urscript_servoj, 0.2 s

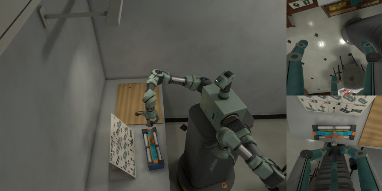R joints 108 19 -88 85 -116 123 -27, 513 -66 347, 0 0 -100, -63 -78 0, 27, tips 0 -21 145, 19 11 145, -19 11 145. L joints 152 76 -108 130 -109 146 -89, 253 361 403, 0 0 -100, 0 -100 0, 142, tips 0 82 147, 71 -41 147, -71 -41 147. Torso joints 376. Base. Camera 795 893 1624, -17 -68 -71, -95 30 -6
servoj([1.8909, 0.3362, -1.5398, 1.4806, -2.0271, 2.1487, -0.4643]) # right
rq_move(207) # right
set_thumb([0.000, -0.021, 0.145]) # right
set_index([0.019, 0.011, 0.145]) # right
set_middle([-0.019, 0.011, 0.145]) # right
servoj([2.6589, 1.3229, -1.8881, 2.2698, -1.8980, 2.5525, -1.5524]) # left
rq_move(0) # left
set_thumb([0.000, 0.082, 0.147]) # left
set_index([0.071, -0.041, 0.147]) # left
set_middle([-0.071, -0.041, 0.147]) # left
set_torso([0.376])
set_base([0.000, 0.000, 0.0000])

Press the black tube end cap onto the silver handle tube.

servoj([1.8881, 0.3313, -1.5376, 1.4785, -2.0290, 2.1436, -0.4587]) # right
rq_move(235) # right
set_thumb([0.000, -0.014, 0.143]) # right
set_index([0.006, 0.006, 0.140]) # right
set_middle([-0.006, 0.005, 0.139]) # right
set_base([0.000, 0.000, -0.0001])
